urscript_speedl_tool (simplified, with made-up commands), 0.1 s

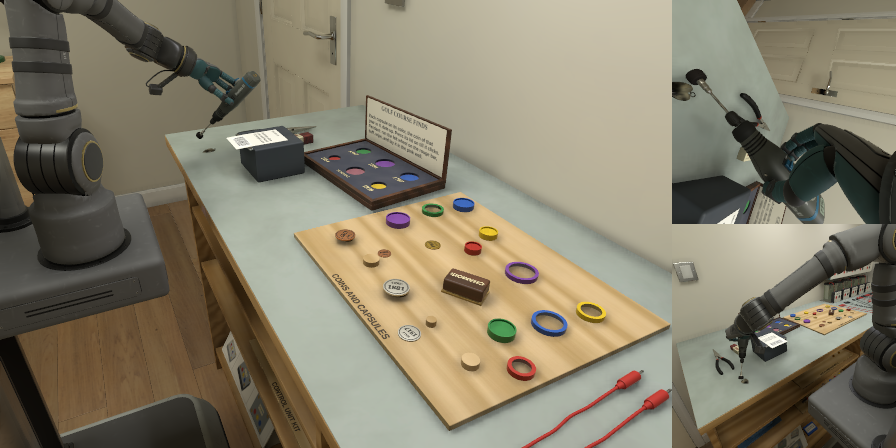R -234 323 1135, 73 65 -22, 27 3 96, 30, tips 13 18 104, 19 60 105, 3 61 105. Base. Camera 456, 0 50 87, 100 0 0

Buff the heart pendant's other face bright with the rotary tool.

speedl(in_tool([0.038, 0.107, -0.031, -0.26, 0.55, -0.47]), a=5)
rq_move(208)
set_thumb([0.000, 0.000, 0.000])
set_index([0.000, 0.000, 0.000])
set_middle([0.000, 0.000, 0.000])
set_base([0.000, 0.000, 0.00])
